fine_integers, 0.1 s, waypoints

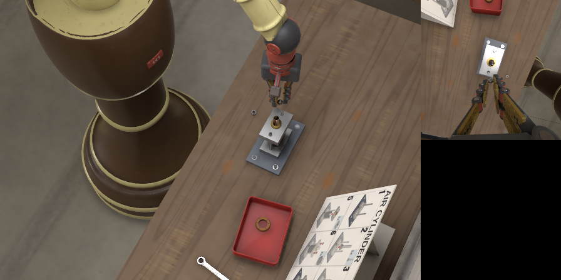R 572 96 181, 0 0 -100, -86 -52 0, 12. Camera 1104 -602 1767, -34 28 -90, 75 66 -8
57180,9613,18085,27348,-15449,0,1223

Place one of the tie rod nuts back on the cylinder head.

58163,9012,16807,28521,-13126,-9,940
